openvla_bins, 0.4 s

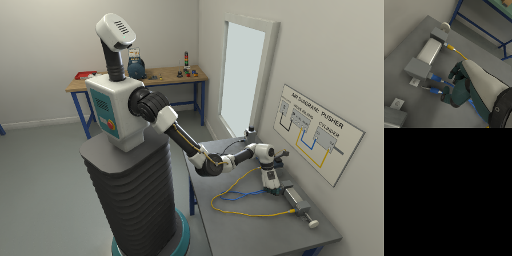R 413 316 1050, 14 67 73, 15 71 -68, 12, tips 18 28 107, 17 67 108, 7 43 73, -10 40 66, -21 39 58. Base. Camera 892, -1 -83 -55

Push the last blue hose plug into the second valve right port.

88 124 134 97 134 100 14 127 132 127 128 124 127 128 128 128 128 128 128 128 128 128 128 128 128
